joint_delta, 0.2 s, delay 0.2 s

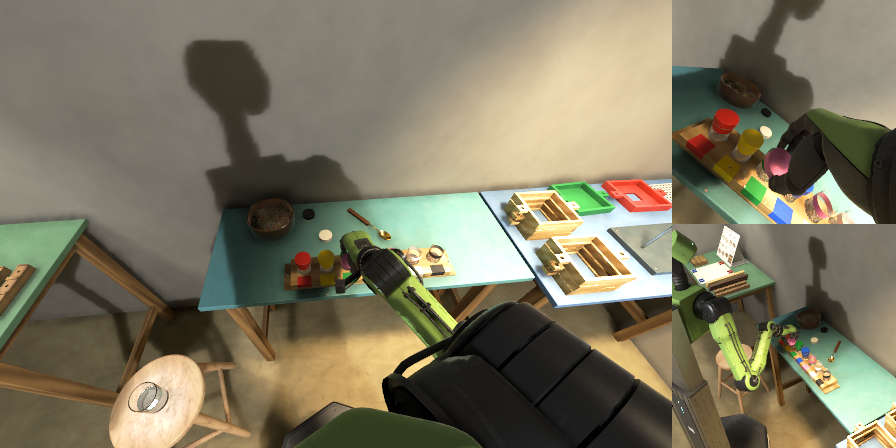R joints -13 24 135 -75 32, 426 -261 126, 22 -6 -97, 94 -26 23, 38, tips 16 17 124, 24 71 125, 6 70 125, -10 42 56. Torso joints 749. Base. Head -30 49. Camera 117 -39 701, 57 -33 -75, -50 -87 0

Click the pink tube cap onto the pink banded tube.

R498503502501504486t502524495i498489497m500487496r500500500 B556494376 E500500
